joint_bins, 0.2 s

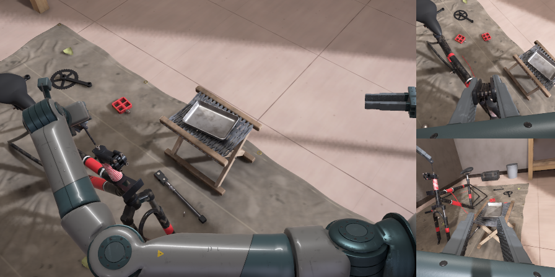R joints 25 23 -13 101 -94 66 -28, 649 -87 586, 33 91 -26, 85 -41 -33, 45. L joints 61 89 -50 67 100 -67 -5, 557 815 710, 59 -1 -81, 25 -95 20, 28. Torso joints 341. Camera -166 537 1596, 58 -7 -81, -11 -99 1

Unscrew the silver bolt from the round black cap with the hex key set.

128 128 128 128 128 128 128 89 137 111 137 82 146 96 67 0 128
